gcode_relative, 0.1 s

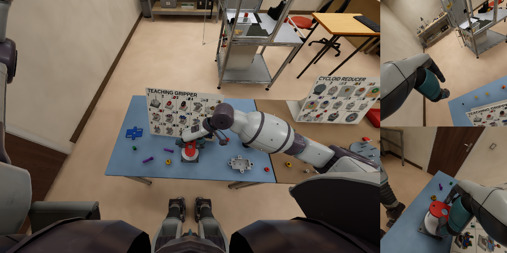R 333 -2 126, -14 5 -99, 4 100 4, 29, tips 25 25 135, 24 92 136, 9 56 79. L 663 181 651, 0 0 -100, -100 0 0, 12, tips 22 -35 154, 23 -81 155, 9 -54 93. Base. Head 0 60. Camera 99 0 748, 50 0 -87, 0 -100 0

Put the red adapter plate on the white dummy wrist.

T1 G91 G1 X0.4 Y1.5 Z-1.1 A-0.1 B0.3 C0.2 S13.3
T2 G91 G1 X0.0 Y0.0 Z0.0 A0.0 B0.0 C0.0 S12.2
